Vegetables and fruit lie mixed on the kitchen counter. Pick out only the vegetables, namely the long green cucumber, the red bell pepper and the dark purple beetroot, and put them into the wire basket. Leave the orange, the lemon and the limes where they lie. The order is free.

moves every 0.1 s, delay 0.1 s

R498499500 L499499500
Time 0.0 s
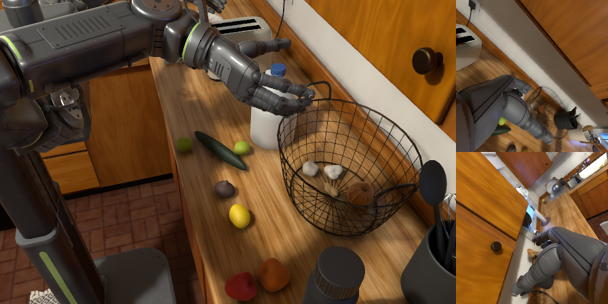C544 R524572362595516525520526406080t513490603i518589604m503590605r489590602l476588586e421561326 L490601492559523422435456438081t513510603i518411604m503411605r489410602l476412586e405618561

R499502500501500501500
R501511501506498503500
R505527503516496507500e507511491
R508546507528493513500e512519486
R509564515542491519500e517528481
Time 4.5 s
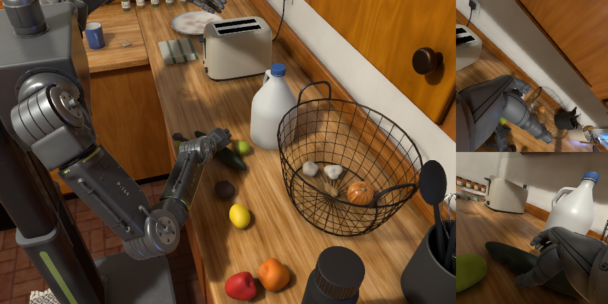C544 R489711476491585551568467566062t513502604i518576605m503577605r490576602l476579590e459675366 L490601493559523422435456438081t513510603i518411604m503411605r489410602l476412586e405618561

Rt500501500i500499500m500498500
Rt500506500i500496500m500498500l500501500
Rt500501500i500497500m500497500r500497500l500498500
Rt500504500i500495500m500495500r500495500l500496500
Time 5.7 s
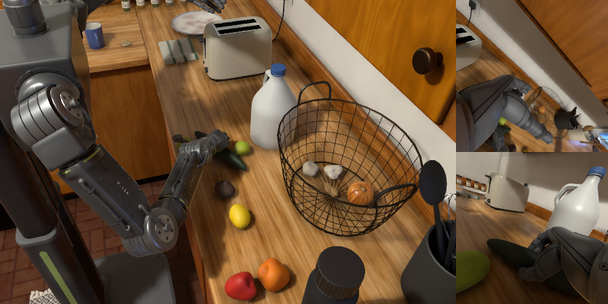C544 R488713477491585551568467566034t513515605i517561605m504563605r490564602l477565592e458675367 L490601493559523422435456438081t513510603i518411604m503411605r489410602l476412586e405618561

Rt500504500i500495500m500495500r500501500l500496500
Rt500505500i500500499m500501500l500496500
Rt500505499i500497499m500498499r500499500l500494500
Rt501514496i500492498m500496498
Rt502522493i500487497m500492498r500497499l500499500
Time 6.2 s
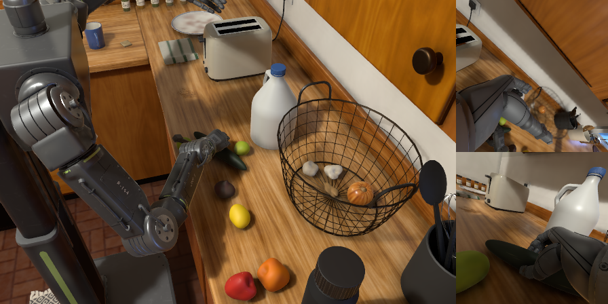C544 R488713477491585551568467566029t513518605i518559605m504561605r490563602l477560592e458675367 L489601493559523422435456438081t513510603i518411604m503411605r489410602l476412586e405618561

Rt502523493r500497499l500499500
Rt501523493i499487496m500493498r500497499
Rm500493498r500498500
hold
hold
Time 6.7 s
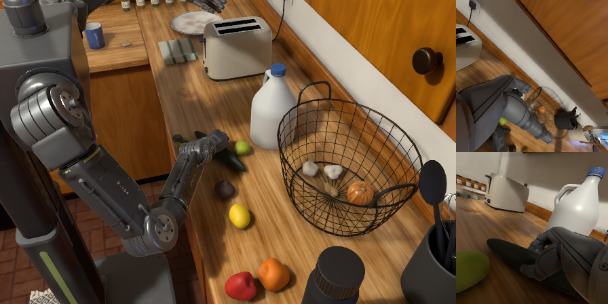C544 R488713477491585551568467566025t513520604i517557605m503559605r490561602l477559592e458675367 L489601493559523422435456438081t513510603i518411604m503411605r489410602l476412586e405618561

R500491498
R500481498500501500500
R500466496e510492493
R500456494501502501500r500498500l500499500e513489492
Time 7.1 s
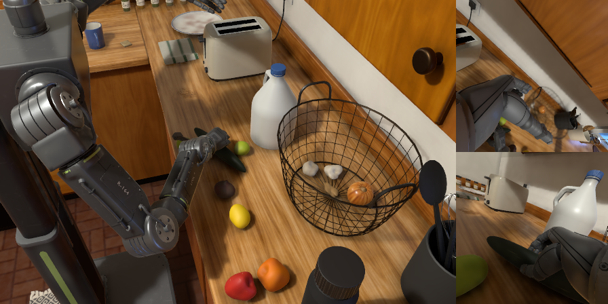C544 R489708477492585551568467565025t513520604i517557605m503559605r490560602l477558592e459675366 L490601493559523422435456438081t513510603i518411604m503411605r489410602l476412586e405618561

R502449491501502501500
R503447489500503502500
R504451488500503502500r500498500l500498500
R504456488500503502500
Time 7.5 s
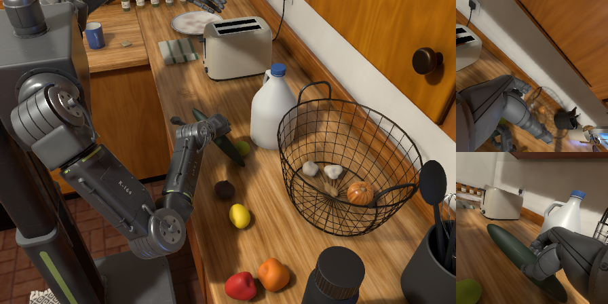C544 R490691474492585552571468563005t514534601i517549603m503555604r490558602l477557592e464670362 L490601493559523422435456438081t513510603i518411604m503411605r489410602l476412586e405618561

R504466489500503502500t501509497i500494499m500496500r500498500
R504474491500503502500t501506498i500495499m500496499r500498500l500498499
R502484494t499490505i501504503m500499502r500496500l500495500
Rt499491505i501502503m500499502r500496500l500495500
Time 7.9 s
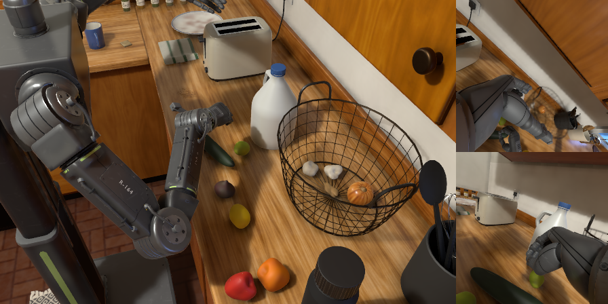C544 R491681471492585552574470560000t514538600i517547603m504550603r490555602l477554592e467667360 L490601493559523422435456438081t513510603i518411604m503411605r489410602l476412586e405618561

Rt499493504m500499502r500496500l500496500
Rt500499502i500497501m500496501r500496500l500495500
Rt500503501i500494500m500495500r500496500l500495500
Ri500493500m500495500r500496500l500495500
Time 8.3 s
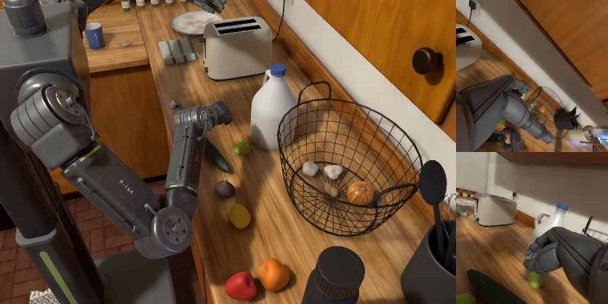C544 R491680471492585552574470560003t513532604i518547606m503548606r490550602l477548592e467667360 L490601493559523422435456438081t513510603i518411604m503411605r489410602l476412586e405618561

R498502498501500500500t500495500i500503500m500504500r500502500l500506500
R495508495503502501500t500488500i500513500m500511500r500509500l500510500
R492515491504503503500t500483500i500517500m500517500r500511500l499515500
R488523487504505504500t500481500i500518500m500519500r500514500l499516500
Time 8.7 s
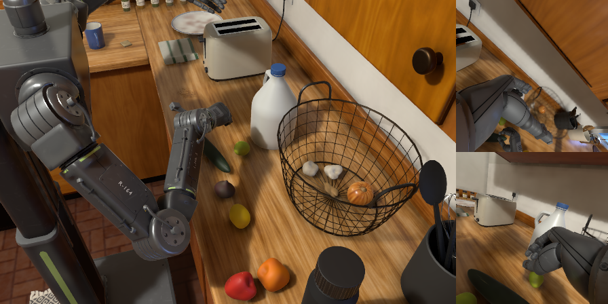C544 R490683470491584554575470558019t513523605i518555606m503556605r490556602l477556592e464668359 L490601493559523422435456438081t513510603i518411604m503411605r489410602l476412586e405618561

R485528485502505504500t500481500i500519499m500516500r500516501l500518500
R485528486499505503500t500485500i500516500m500514500r500514501l500516499
R487524488496505502500r500512500l501510498
R490517491495504502500i500504500
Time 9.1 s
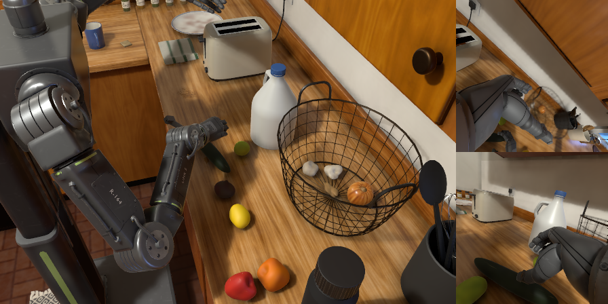C544 R486692465491583555580473554057t513505605i518575606m503574606r490573603l476576591e456673355 L489601493559523422435456438081t513510603i518411604m503411605r489410602l476412586e405618561

R493511494495503501500i500501500m500502500
R496506497t500497500i500502500m500503500r500503500l500504499
R498502498498500500500r500502500
hold
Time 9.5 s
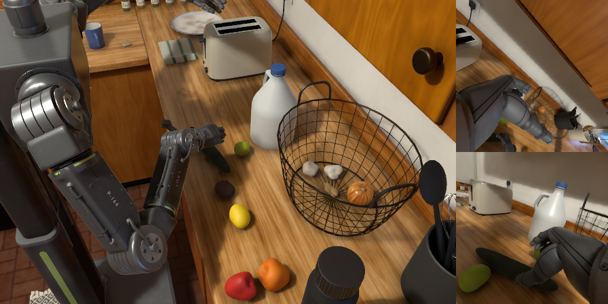C544 R484695464492585551582476553063t513501605i518577606m503577606r490578602l477577591e454674355 L490601493559523422435456438081t513510603i518411604m503411605r489410602l476412586e405618561

hold
hold
R499509506
R499519513500501500500
R499529519
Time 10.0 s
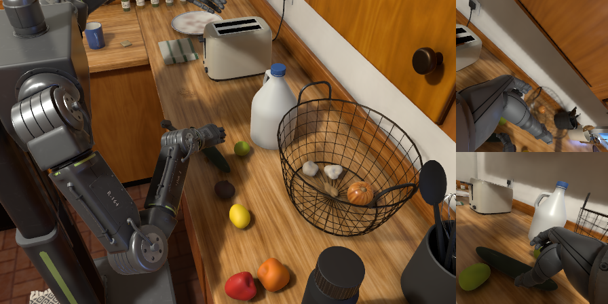C544 R484696464492586551581476553064t513500605i518577606m503578606r490578602l477578591e454674355 L490601493559523422435456438081t513510603i518411604m503411605r489410602l476412586e405618561

R498534521
R498533520
R497529517500501499500t500501500m500498500r500498500l500499501e493510520
R498522513t500503500i500498500m500497500r500497500
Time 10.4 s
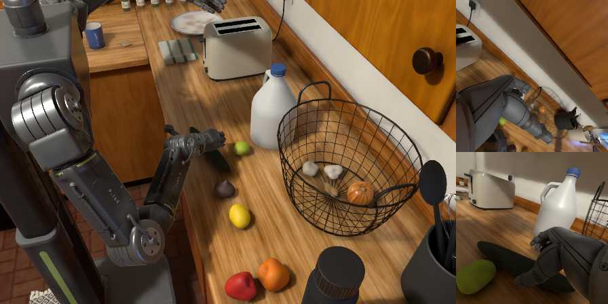C544 R484708472492586551582477553064t513500605i518577606m503578606r490578602l477578591e450679364 L490601493559523423435456438081t513510603i518411604m503411605r489410602l476412586e405618561

R498516509
R498509505t500503500
Rt500501500i500501500
Rt500509500i500497500m500497499
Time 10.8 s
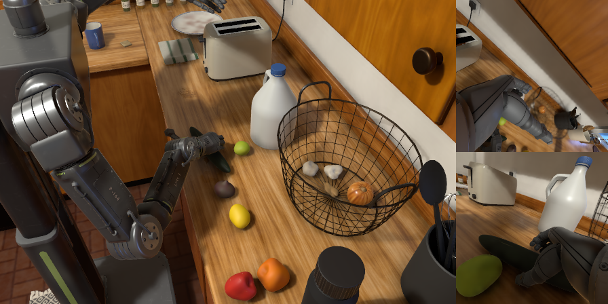C544 R484713475493586551582476552059t513503605i518576606m503575606r490575602l477577591e449681367 L490601493559523422435456438081t513510603i518411604m503411605r489410602l476412586e405618561

Rt500503500i500498500m500497500r500497500l500497501
Rt500503500m500495500r500495500l500493501
Rt500502499i500498499m500495500
Rm500495500r500495500
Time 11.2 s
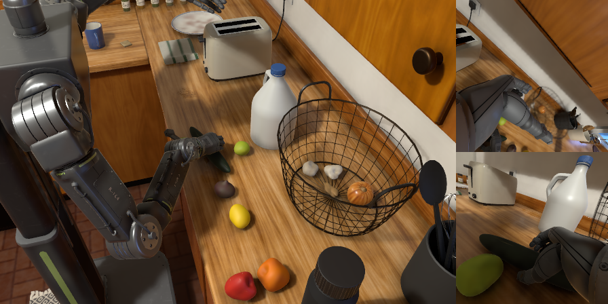C544 R483714475493586551582476552052t513508605i518574606m503571605r490572602l478572592e449681367 L490601493559523422435456438081t513510603i518411604m503411605r489410602l476412586e405618561

Rt500503500i500497500m500495500r500495500l499497500
Rt500505500i500495500m500495500r500495500l499497500
Ri500495500m500495500r500495500l500497500
Rt500504500i500495500m500495500r500495500l500497500
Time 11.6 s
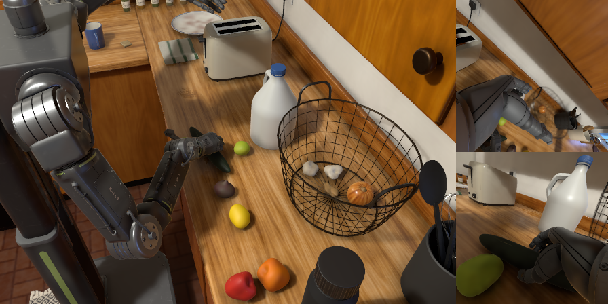C544 R483714475493586551582476552042t513512604i518569605m503565605r490566602l477567592e449681367 L490601493559523422435456438081t513510603i518411604m503411605r489410602l476412586e405618561

Rt500504500i500495500m500499500r500495500l500496500
Rt500504500i500495500r500495500
Rt500504500i500495500m500501500r500495500l500497500
Rt500504500i500495500r500500499l500496500
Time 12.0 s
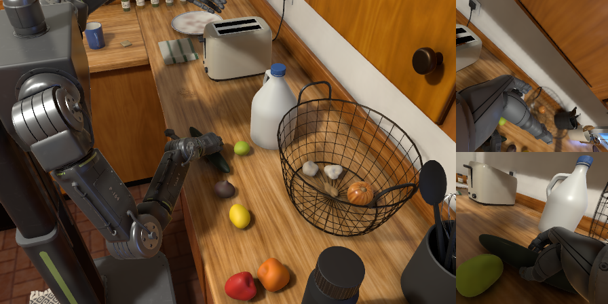C544 R484714475493586551582476552034t513517604i518563605m503563605r490562603l477563592e449681367 L490601493559523422435456438081t513510603i518411604m503411605r489410602l476412586e405618561

Rt500499500i500495500
Ri500497500l500496500
Rt500509498i500496499m500497499r500499500l500500499
Rt501520495i499492498m500495499
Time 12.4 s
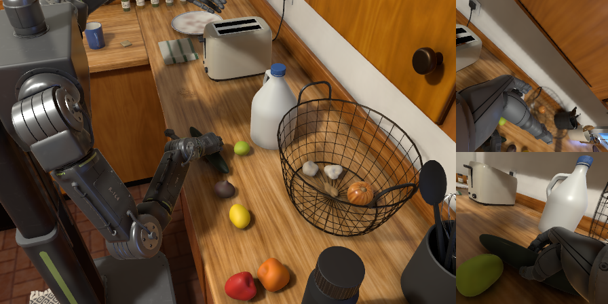C544 R483714475493586551582476552033t513516605i518560606m503564605r490562602l477560592e449681367 L490601493559523422435456438081t513510603i518411604m503411605r489410602l476412586e405618561

Rt502526492i499489497m500493498r500498500l500499500
Rt502523493i499488497r500497500
Rt501522493i500486496m500493498
Rl501498500
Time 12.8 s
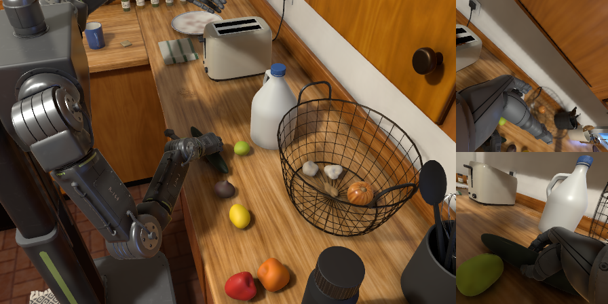C544 R483714475493586551582476552027t513521604i517560605m503561605r489561602l477560592e449681367 L489601493559523422435456438081t513510603i518411604m503411605r489410602l476412586e405618561

Rr500497499
Rt501522493r500497499
R499498499
R500490499
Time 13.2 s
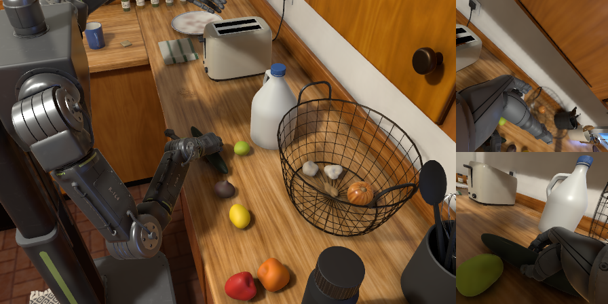C544 R483714475493586551582476552027t513520604i518559605m503561605r489560602l477560592e449681367 L490601493559523422435456438081t513510603i518411604m503411605r489410602l476412586e405618561

R501480498
R502466496
R504455493501501501500
R507448489501502501500
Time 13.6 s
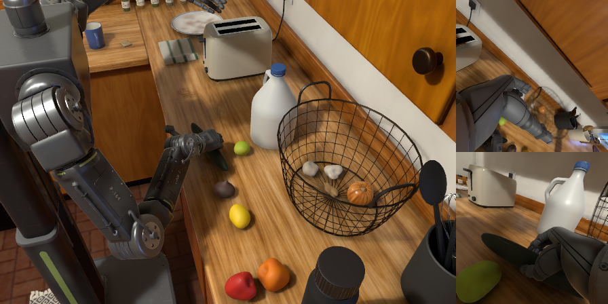C544 R484706475493586551582476552027t513520604i518559605m503560605r489560602l477560592e452679366 L490601493559523422435456438081t513510603i518411604m503411605r489410602l476412586e405618561

R509447486501502501500
R511451485501502501500e521485491
R511457485501502501500e520485491
R511465486501502502500
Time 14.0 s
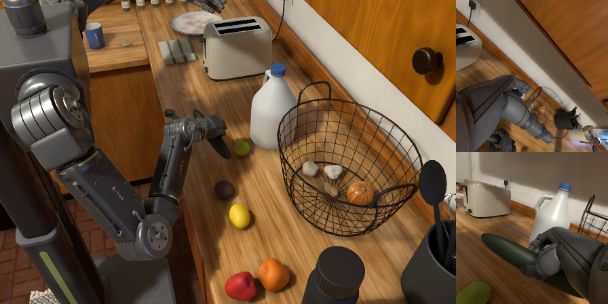C544 R487689471493585552584477549027t513520604i518559605m503560605r489560602l477560592e458675363 L490601493559523422435456438081t513510603i518411604m503411605r489410602l476412586e405618561

R509473488501502501500
R506483492
hold
hold
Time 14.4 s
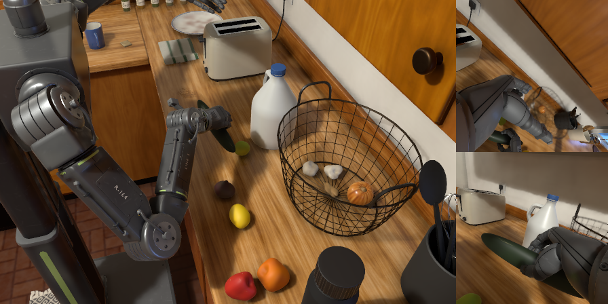C544 R491681467493584553585477547027t513520604i518559605m503560605r489560602l477560592e461672361 L490601493559523422435456438081t513510603i518411604m503411605r489410602l476412586e405618561

hold
R505490493500501501500
R512480486500502502500
R522468477501504503500
